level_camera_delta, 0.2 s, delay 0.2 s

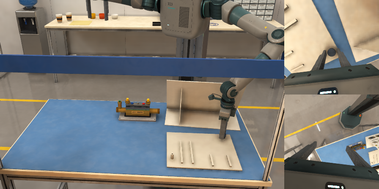R -280 370 1817, 0 100 0, 83 0 -55, 128. L 421 859 1235, 0 100 0, 41 0 91, 45. Base. Camera 889, 0 45 89, 100 0 0

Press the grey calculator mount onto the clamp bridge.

R500500500 L500500500500499500480 B500500500
